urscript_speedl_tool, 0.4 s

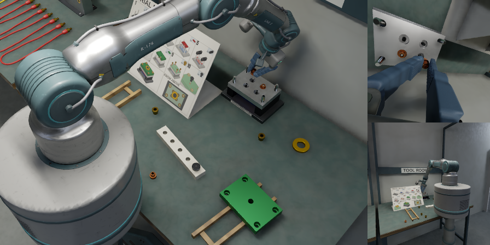R 244 1025 1051, -24 94 24, -66 -34 67, 14. Base. Camera 1156, 0 79 62, 100 0 0

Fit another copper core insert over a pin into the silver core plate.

speedl(in_tool([-0.003, -0.007, 0.027, 0.01, 0.02, -0.01]), a=5)
rq_move(254)
set_base([0.000, 0.000, 0.000])
